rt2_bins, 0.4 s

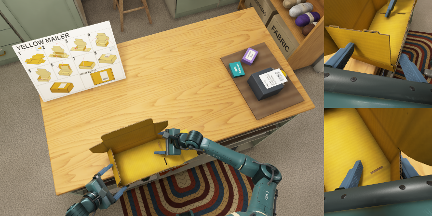R 485 -96 24, 33 64 -70, 94 -30 17, 70. L 386 110 91, 46 -68 -57, -87 -23 -43, 99. Base. Camera 204 -23 1139, 36 -12 -92, -32 -95 0

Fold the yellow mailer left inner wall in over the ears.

0 128 128 128 128 128 128 93 132 108 124 154 164 146 27 128 128 128
